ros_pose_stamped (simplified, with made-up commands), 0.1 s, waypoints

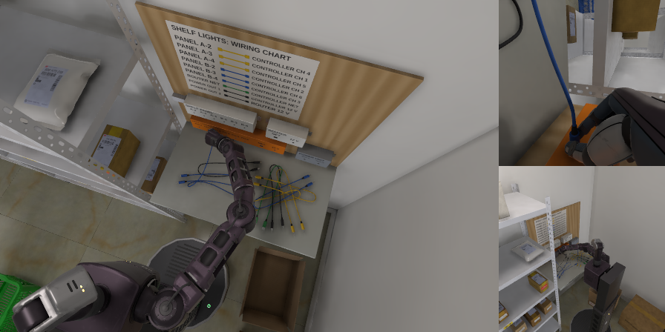R 678 -30 949, 70 15 -70, -20 98 0, 0, tips 15 30 104, 13 48 106, 6 38 53, -8 36 47, -19 35 43. Base. Camera 250 -314 1977, 31 10 -94, 31 -95 1
pose: {position: {x: 0.6785, y: -0.0299, z: 0.9485}, orientation: {x: -0.094, y: 0.916, z: 0.041, w: 0.388}}
gripper: {position: 0.0000}
thumb: {thumb_x: 0.0154, thumb_y: 0.0305, thumb_z: 0.1036}
index: {index_x: 0.0132, index_y: 0.0483, index_z: 0.1059}
middle: {middle_x: 0.0057, middle_y: 0.0377, middle_z: 0.0527}
ring: {ring_x: -0.0084, ring_y: 0.0364, ring_z: 0.0472}
little: {little_x: -0.0188, little_y: 0.0350, little_z: 0.0429}
base: {forward: 0.0000, left: 0.0000, turn_left: 0.000}

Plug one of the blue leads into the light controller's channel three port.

pose: {position: {x: 0.6811, y: -0.0298, z: 0.9488}, orientation: {x: -0.040, y: 0.919, z: 0.015, w: 0.393}}
gripper: {position: 0.0001}
thumb: {thumb_x: 0.0152, thumb_y: 0.0502, thumb_z: 0.0957}
index: {index_x: 0.0177, index_y: 0.0252, index_z: 0.0948}
ring: {ring_x: -0.0085, ring_y: 0.0365, ring_z: 0.0471}
little: {little_x: -0.0184, little_y: 0.0352, little_z: 0.0436}
base: {forward: 0.0000, left: -0.0001, turn_left: 0.000}
